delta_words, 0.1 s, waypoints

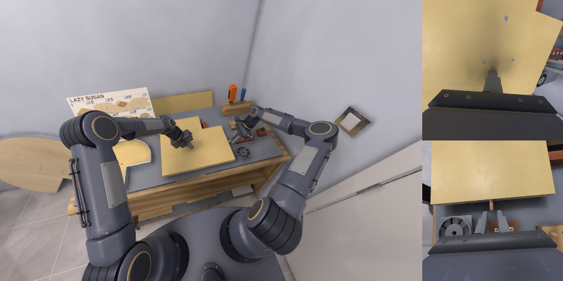R 138 688 544, -50 85 -13, -25 0 97, 20. L -116 667 476, 42 90 11, 87 -44 23, 0. Base. Head -14 52. Camera 740, 0 79 62, 100 0 0

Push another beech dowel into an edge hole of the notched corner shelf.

R down 1 tipaway 4 tipright 14 L down 18 tipleft 1 B500500499 E502500
